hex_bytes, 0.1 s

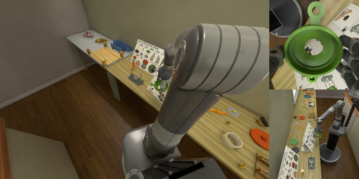R 216 539 475, 1 100 -1, 24 0 97, 109, tips 0 -68 176, 30 56 178, 0 64 178, -30 55 178. Base. Head -16 52. Camera 825, 0 78 62, 100 0 0

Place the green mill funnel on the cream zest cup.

8F48A98367FF7F886C61E800800800800800800800800800800800800800800800800800
